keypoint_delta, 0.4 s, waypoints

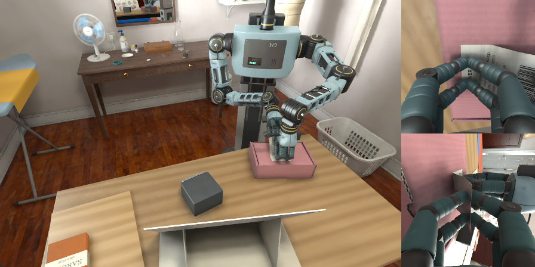R 318 620 789, -2 34 -94, -1 -94 -34, 0, tips 19 -6 130, 19 8 130, -19 7 131, -19 -6 130. L 319 652 713, 0 100 -1, 2 1 100, 0, tips 19 5 130, 19 -6 130, -19 -7 129, -19 4 130. Base. Camera 1520, -1 60 80, 100 2 0

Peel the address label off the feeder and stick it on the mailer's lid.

R501497500500556521500448480t500464500i500531501m500531500r500459499 L500507500501501501501501501t500479488i500530479m500529481r500471479 B500500500
